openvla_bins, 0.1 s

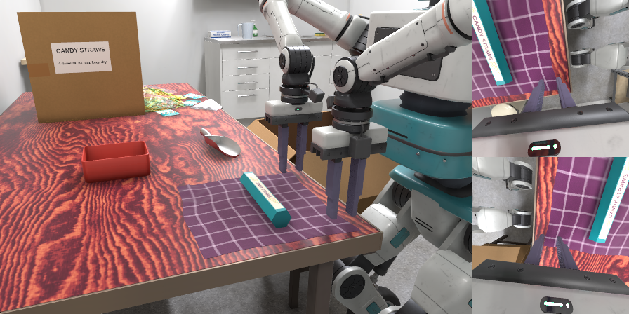R 138 23 942, 1 93 36, -96 11 -27, 32. L 205 102 729, 1 94 35, 96 -10 27, 32. Camera 385, -1 -94 -35

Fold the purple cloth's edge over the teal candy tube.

129 130 129 128 128 128 64 129 129 129 128 128 128 63
